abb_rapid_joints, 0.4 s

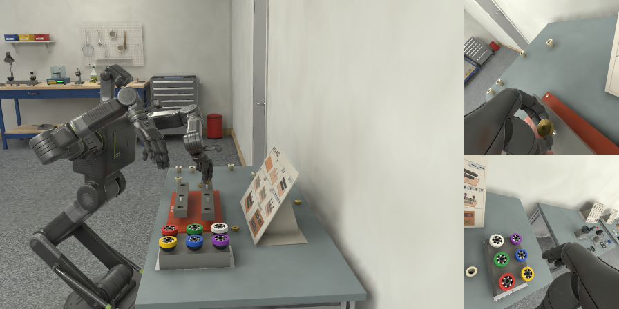R joints 133 71 -94 101 -103 97 -128, 473 -431 322, 0 0 -100, 88 -47 0, 96, tips 15 -12 123, 21 106 124, 4 106 125, -13 107 122, -28 104 102. L joints 108 -4 -105 70 94 -115 161, 492 10 114, 1 0 -100, 2 -100 0, 22, tips 15 -29 124, 23 -67 125, 6 -66 125, -10 -42 56, -22 -42 51. Torso joints 224. Base. Camera 1093 -1653 706, -27 93 -26, 96 28 -1
T_ROB_R: MoveAbsJ [132.8,71.0,-93.9,100.9,-103.4,96.9,-127.6], vmax, fine, tool0;
T_ROB_R: g_MoveTo 96.0;
T_ROB_R: Set_thumb [15.0,-12.0,123.1];
T_ROB_R: Set_index [21.1,105.6,124.2];
T_ROB_R: Set_middle [4.0,106.3,125.3];
T_ROB_R: Set_ring [-12.5,106.7,121.6];
T_ROB_R: Set_little [-28.1,104.4,102.2];
T_ROB_L: MoveAbsJ [107.5,-3.6,-104.9,70.5,94.1,-114.6,160.8], vmax, fine, tool0;
T_ROB_L: g_MoveTo 22.2;
T_ROB_L: Set_thumb [15.0,-29.0,124.0];
T_ROB_L: Set_index [23.2,-66.5,125.5];
T_ROB_L: Set_middle [6.0,-65.8,124.9];
T_ROB_L: Set_ring [-9.8,-42.0,56.3];
T_ROB_L: Set_little [-22.0,-41.7,51.0];
Set_torso [224.3];
Set_base [0.0,0.0,0.0];

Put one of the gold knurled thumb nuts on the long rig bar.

T_ROB_R: MoveAbsJ [132.6,71.0,-94.0,101.0,-103.5,96.8,-127.6], vmax, fine, tool0;
T_ROB_L: MoveAbsJ [105.4,-3.5,-104.2,70.3,92.1,-114.7,161.1], vmax, fine, tool0;
T_ROB_L: g_MoveTo 7.5;
T_ROB_L: Set_thumb [16.1,-43.8,120.0];
T_ROB_L: Set_index [22.2,-58.9,123.6];
T_ROB_L: Set_middle [5.9,-58.9,122.5];
T_ROB_L: Set_ring [-10.0,-41.3,56.7];
T_ROB_L: Set_little [-21.6,-41.7,51.0];
Set_torso [225.4];
Set_base [0.1,-0.1,0.0];
